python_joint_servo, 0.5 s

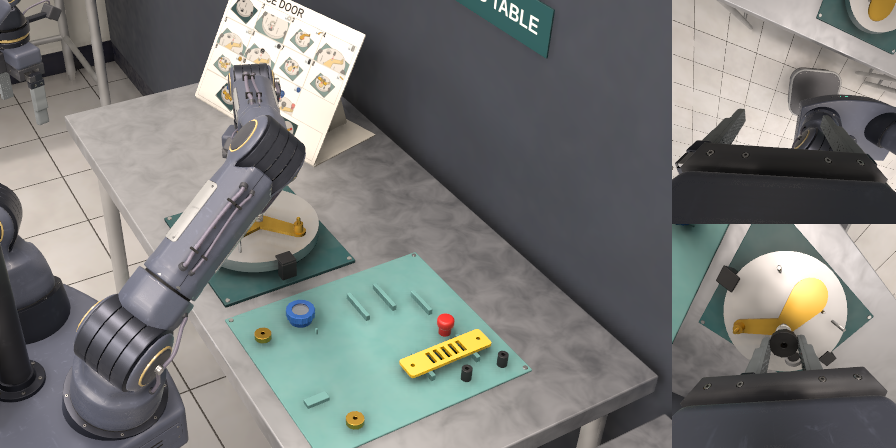R joints -14 57 36 68 -46 81 -156, 517 50 118, 0 0 -100, -50 86 0, 38. L joints -30 -28 -13 107 -26 105 13, 219 313 309, 0 0 -100, 0 -100 0, 110. Torso joints 510. Base. Camera -436 -1137 1172, 56 57 -60, 72 -70 1
right.servo_j([-0.237, 0.998, 0.629, 1.181, -0.801, 1.413, -2.721])
right.gripper.move(0.038)
left.servo_j([-0.522, -0.485, -0.228, 1.868, -0.455, 1.839, 0.223])
left.gripper.move(0.110)
torso.move(0.510)
base.move(0.000, 0.000, 0.000)

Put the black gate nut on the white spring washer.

right.servo_j([-0.234, 1.004, 0.625, 1.188, -0.805, 1.396, -2.715])
right.gripper.move(0.032)
left.servo_j([-0.522, -0.484, -0.229, 1.868, -0.455, 1.839, 0.223])
